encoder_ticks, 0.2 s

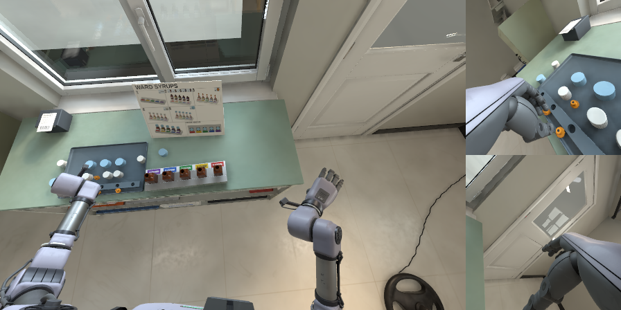R joints -26 7 135 139 58 -140, 390 -305 245, 37 -38 -85, 75 -42 52, 96, tips 15 -12 123, 26 105 124, 5 106 125, -16 106 122, -40 102 103. L joints -12 44 72 7 -62 93, 304 701 101, 0 0 -100, -4 -100 0, 23, tips 15 -28 125, 22 -66 125, 5 -66 125, -11 -40 67, -27 -38 59. Torso joints 609. Base. Camera 216 5 916, 36 4 -93, 10 -99 0
1756,2131,3582,3634,2704,460,96,15,-12,123,26,105,124,5,106,125,-16,106,122,-40,102,103,1910,2552,2873,2129,1348,3107,23,15,-28,125,22,-66,125,5,-66,125,-11,-40,67,-27,-38,59,609,0,0,2048

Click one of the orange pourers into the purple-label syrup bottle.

1758,2133,3581,3634,2705,461,96,15,-12,123,26,105,124,5,106,125,-16,106,122,-40,102,103,1911,2551,2873,2129,1348,3107,23,15,-28,125,22,-66,125,5,-65,125,-11,-40,67,-27,-38,59,609,-39,47,2028
